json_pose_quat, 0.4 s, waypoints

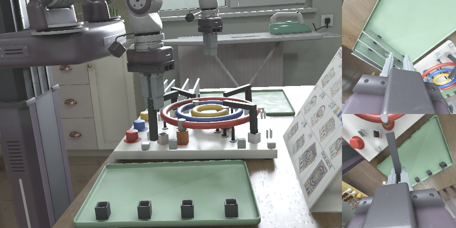R 277 -243 172, 1 0 -100, 89 -46 1, 14. L 402 357 201, 0 0 -100, 48 -88 0, 28. Base. Camera 416 -1059 383, -12 95 -28, 99 10 -7
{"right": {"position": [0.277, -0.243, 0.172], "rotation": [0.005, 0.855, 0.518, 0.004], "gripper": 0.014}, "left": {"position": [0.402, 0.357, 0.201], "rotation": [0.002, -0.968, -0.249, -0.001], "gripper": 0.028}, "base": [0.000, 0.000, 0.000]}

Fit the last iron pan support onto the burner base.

{"right": {"position": [0.278, -0.149, 0.164], "rotation": [-0.002, 0.915, 0.404, 0.008], "gripper": 0.000}, "left": {"position": [0.403, 0.357, 0.200], "rotation": [0.001, -0.969, -0.249, 0.000]}}
